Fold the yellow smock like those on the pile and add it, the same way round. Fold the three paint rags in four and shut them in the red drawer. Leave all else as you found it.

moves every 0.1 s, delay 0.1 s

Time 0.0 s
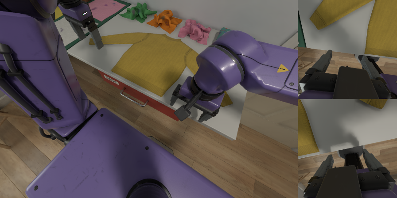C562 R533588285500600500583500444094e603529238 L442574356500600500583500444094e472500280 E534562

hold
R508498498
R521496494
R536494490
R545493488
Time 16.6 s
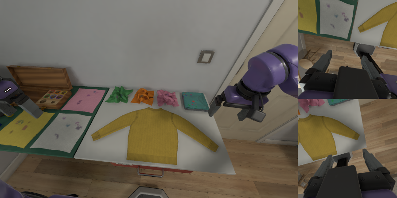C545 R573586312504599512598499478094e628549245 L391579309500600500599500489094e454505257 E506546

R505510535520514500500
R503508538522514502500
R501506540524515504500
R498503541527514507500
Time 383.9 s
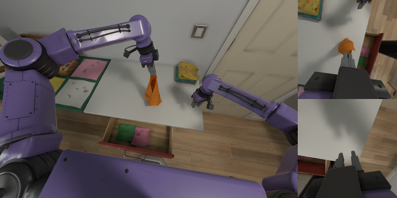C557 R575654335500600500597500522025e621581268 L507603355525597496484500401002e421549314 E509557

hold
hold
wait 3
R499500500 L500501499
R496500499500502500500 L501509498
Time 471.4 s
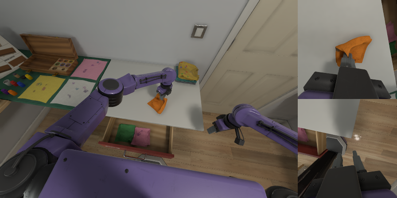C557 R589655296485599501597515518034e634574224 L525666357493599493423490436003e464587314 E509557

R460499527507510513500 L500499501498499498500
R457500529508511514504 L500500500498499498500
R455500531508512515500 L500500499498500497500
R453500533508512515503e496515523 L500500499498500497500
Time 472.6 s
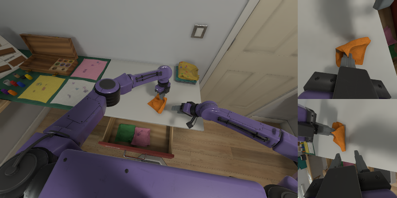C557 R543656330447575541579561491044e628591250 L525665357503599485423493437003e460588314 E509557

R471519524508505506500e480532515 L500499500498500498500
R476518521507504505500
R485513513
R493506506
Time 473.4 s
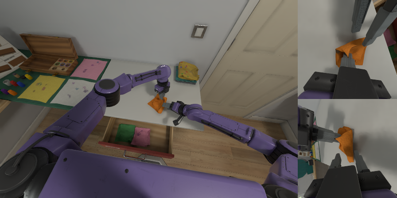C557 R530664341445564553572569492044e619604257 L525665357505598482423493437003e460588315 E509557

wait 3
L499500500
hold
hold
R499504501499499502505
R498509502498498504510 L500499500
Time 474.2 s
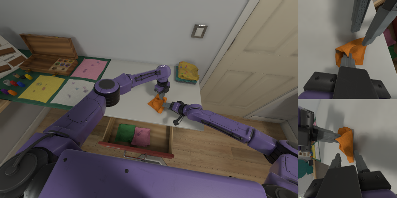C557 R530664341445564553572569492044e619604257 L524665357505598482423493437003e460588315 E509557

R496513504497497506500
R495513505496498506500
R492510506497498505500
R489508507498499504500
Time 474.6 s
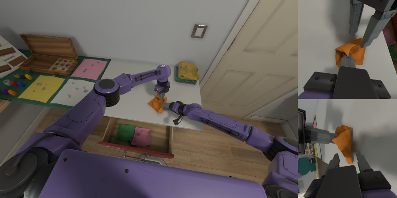C557 R529667342440562550569572492054e618603260 L524665357505598482423493437003e460588315 E509557

R486505507
R485502507500500501503
R485501506
R488500506
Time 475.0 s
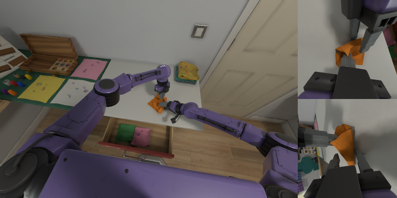C557 R524670345437561548565575491054e615604264 L524665357505598482423493437003e460588315 E509557

R492499504
hold
hold
hold
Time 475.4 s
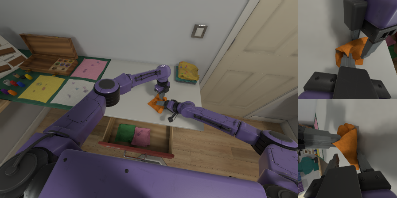C557 R521670346437561548565575491057e612605266 L525665357505598482423493437003e460588315 E509557

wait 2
R499502501500500500497
R498503501
R498503501500500500491
R499503501500500500486
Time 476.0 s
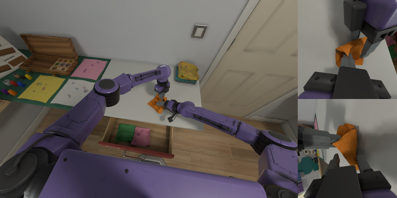C557 R521671347437561548565575491054e612606267 L524665357505598482423493437003e460588315 E509557

R500503502
R500504502500500500493
R500503501
R500503501500500500493
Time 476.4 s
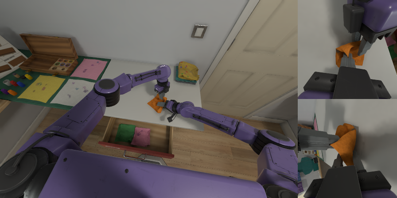C557 R521672347437561548565575491033e611606267 L524665357505598482423493437003e460588315 E509557

R500503500
R500504501500500500490
R501504500500500500490
R501504501500500500494
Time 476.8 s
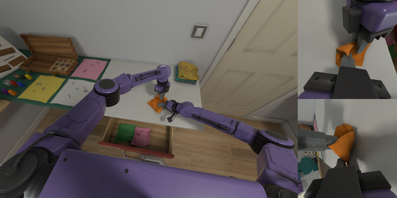C557 R521673347437561548565575491016e611606267 L524665357505598482423493437003e460588315 E509557

R501503501
R500503501500500500496
hold
R499502500
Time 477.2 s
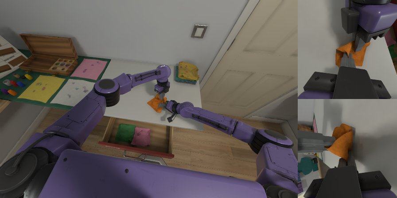C557 R521674348437561548565575491007e610606268 L524665357505598482423493437003e460588315 E509557

hold
hold
hold
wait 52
L500499501500500499512
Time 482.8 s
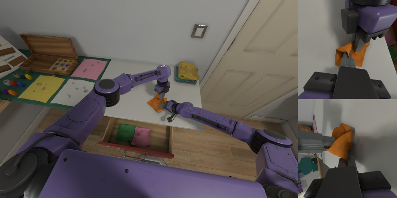C557 R521675348437561548565575491007e610607268 L524665357505598482423493437003e460588315 E509557

L500500503500500499521
L500501506
L500502508
L501501510
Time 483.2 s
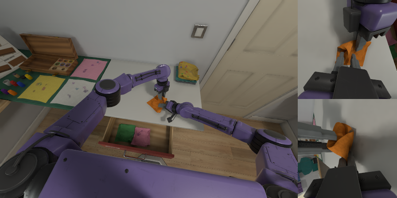C557 R521675348437561548565575491007e610607268 L525665359506598482422494437024e461588314 E509557

L500500512
L501496512
L500490510501499500503
L498481508503497499500
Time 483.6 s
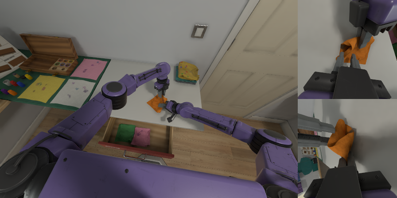C557 R521675348437561548565575491007e610607268 L525664363506598482423493437024e467589312 E509557

L494473506506495498500e460486517
L490468505509494496500
L487465504510493495500
L484468504509491496500
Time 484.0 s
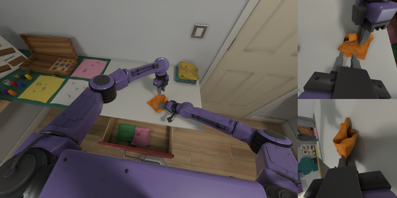C557 R521675348437561548565575491007e610607268 L523656365509599489426499433027e457584316 E509557

L482473503507488498500
L478479502503486500500
R500499500 L473481502500484502500
R499493500497500497500 L466483501498482504500e474488500
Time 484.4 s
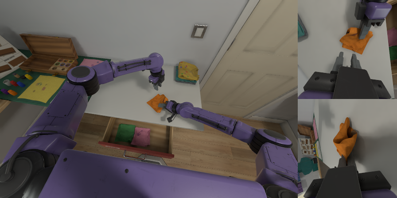C557 R521675348437561548565575491007e610607268 L516645367513599501438509422027e441576319 E509557

R499485500494500494500 L462484500498481504500
R499478500490501490500 L457486499498480505500
R499474500488501488500e497483514 L454486499498479505500
R498472499487501486500 L452489497497479505500
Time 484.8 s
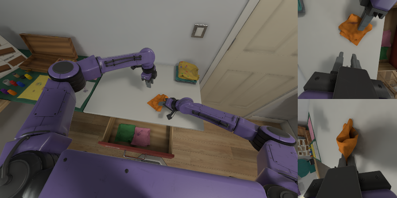C557 R520669348442569543571569485007e611604270 L501639367508600502458505409027e431570319 E509557

R498471498487499485500 L451492496497479505500e467488491
R498471497487498483500 L451496496497478504500e469492491
R499470497486497482500 L451498495497478504500e469493489
R499471496486497482500 L453499494496478502500e468496487
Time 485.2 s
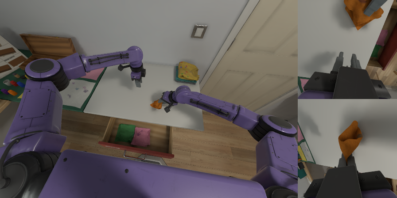C557 R520659347457585530583551476007e608596277 L484637366502600501484501401027e418566316 E509557

R500472495487497483500 L454500492496478501500
R503474490488496484500 L454500491496478500500
R507475484489495485500 L455501489496479499500
R511479478490494487500 L456501488496479499500
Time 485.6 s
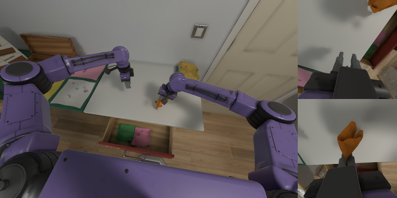C557 R521649345475596514592528473007e602586286 L467636363502600497513497401027e406564311 E509557

R512482476491495489500e498483504 L457501488496480499503
R509488482494496492500 L458501488496480499500e471504478
L459502487496481499500
R501499497 L461503487497482500500
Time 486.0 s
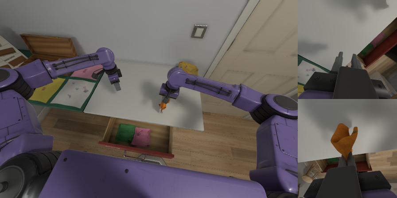C557 R524643338486599504596514477007e601579288 L451637359505600493538492408030e394564303 E509557

R500500499499500500500 L463503488497483500500
L465503488497484500500
R501500500 L468502487497485499500
L470503488497487499500
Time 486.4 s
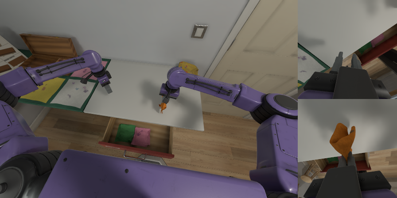C557 R525643337487599503596514477007e601578288 L437638354508599491557488418030e385565294 E509557

L472503489498488499500
L481502492498491500500
L491501496
hold
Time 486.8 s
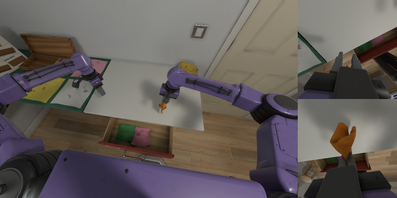C557 R525643337487599503596514477007e601578288 L429639351510599490567486427030e380566287 E509557

hold
hold
hold
hold
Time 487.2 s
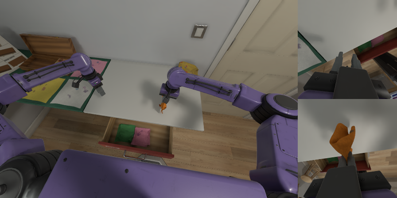C557 R525643337486599503596514477007e601578288 L428639351510599489568486428030e380566287 E509557

hold
hold
hold
hold
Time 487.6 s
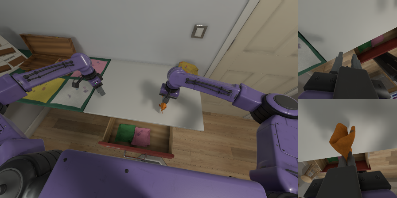C557 R525643337487599503596514477007e601578288 L428639351510599489568486428030e380566287 E509557

hold
hold
hold
R500500498
R499500490498500500500
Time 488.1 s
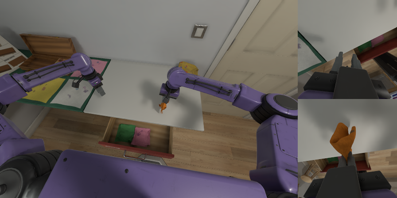C557 R525643337487599503596514477007e601578288 L428639351510599489568486428030e380566287 E509557

R498501480497499499500
R498501471496498499500
R497502465495498499500e506500496
R497502461494498499500e507502495
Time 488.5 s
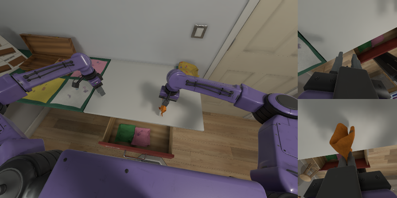C557 R524643331487599500597513477007e602577287 L428639351510599489568486428030e380566287 E509557

R497502459493498499500
R497502457492498499500
R496502455492498499500e504500497
R496502455493498499500
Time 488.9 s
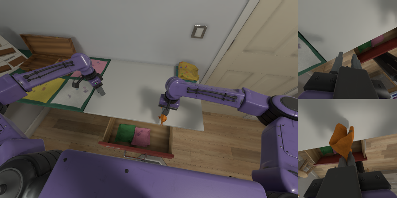C557 R523644317488599492597510479007e604577286 L428639351510599489568486428030e380566287 E509557

R496503456493498499500
R497502459493498499500
R497502462493498499500e502501499
R497501466494498499500e502503499
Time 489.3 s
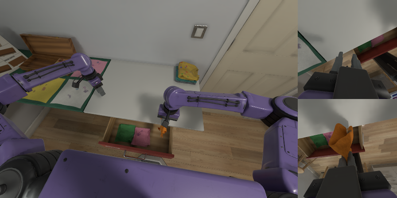C557 R521645301490598484598507480007e606577285 L428639351510599489568486428030e380566287 E509557

R498501471495499499500e501504499
R499500482497499499500
hold
hold
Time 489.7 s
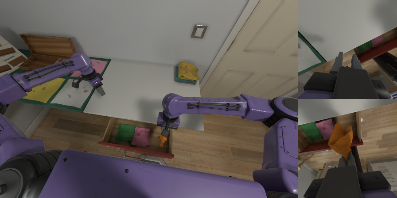C557 R520645290491597478598505482007e606578284 L428639351510599489568486428030e380566287 E509557

hold
hold
hold
R500500499
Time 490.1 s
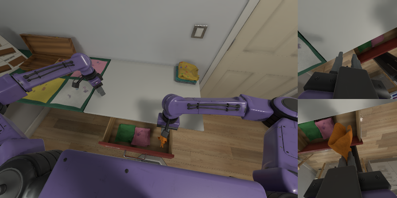C557 R520645290491597477598505482007e606578285 L428639351510599489568486428030e380566287 E509557

hold
hold
hold
hold
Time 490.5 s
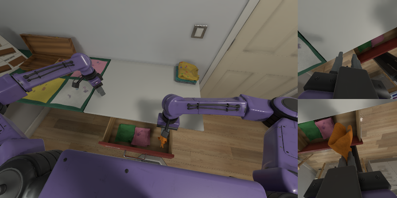C557 R520645289491597477598505482007e606578285 L428639351510599489568486428030e380566287 E509557

R504498511501501504500
R508496522502502507500
R513495533502503511500
R515495538502503512500e521509480
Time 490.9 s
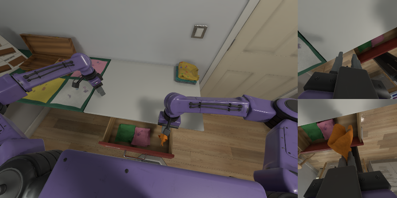C557 R522645293487597478598509481007e609578283 L428639351510599489568486428030e380566287 E509557

R517496542503503514500e519512479
R517497545504503514500e517513480
R518498547504504516500
R518500548504505518500
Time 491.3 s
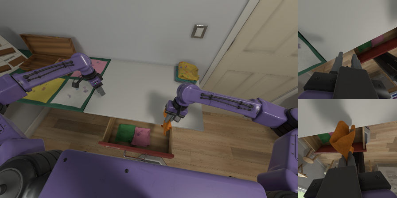C557 R527643308470594482594526478007e615581275 L428639351510599489568486428030e380566287 E509557

R517503547504505520500
R516505546505505521500e505519487
R516508543505505520500e502520490
R515509540505505518500e498521494
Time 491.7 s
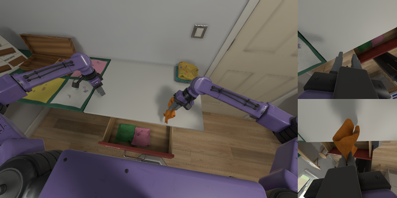C557 R533644325448585489584548475007e619586270 L428639351510599489568486428030e380566287 E509557

R513510535504504516500
R510509529503504514500
R506507518502502509500
R502503508
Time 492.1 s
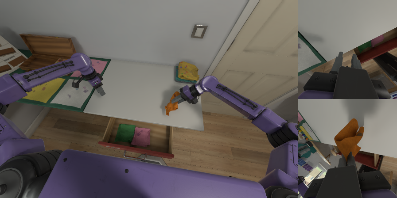C557 R539647338431572496570566473007e617593268 L428639351510599489568486428030e380566287 E509557

hold
R499500500501501500500
hold
hold
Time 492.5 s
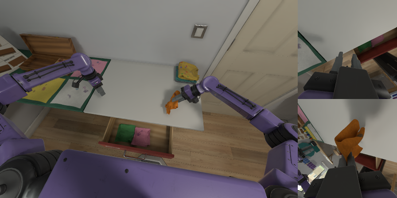C557 R539648341428569497568569474007e617594269 L428639351510599489568486428030e380566287 E509557

L500500500
hold
hold
hold
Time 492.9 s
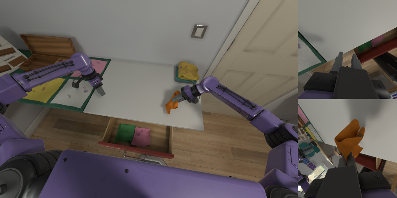C557 R539648341428570498567569474007e617594268 L428639351510599489568486428030e380566287 E509557

hold
hold
hold
hold
